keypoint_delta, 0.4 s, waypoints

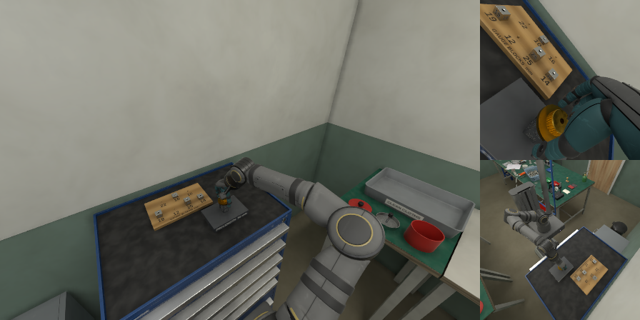R -64 515 537, 2 100 0, -64 1 77, 39, tips 13 4 105, 13 74 106, 6 37 62. Base. Camera 605, 0 53 85, 100 0 0

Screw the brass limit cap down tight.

R502501500517501557476499443t500500500i500500500m500500500 B500500500
